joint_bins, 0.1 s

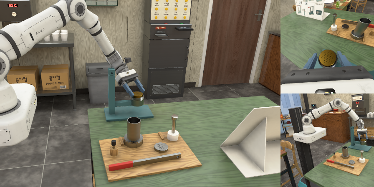R joints -41 64 79 -60 65 -42, 633 268 920, 44 -66 -61, -83 -56 0, 68. Torso joints 613. Base. Camera 355 -923 1465, 22 88 -41, 97 -23 3

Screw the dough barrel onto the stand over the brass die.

128 125 129 129 129 127 157 128 128 128 128
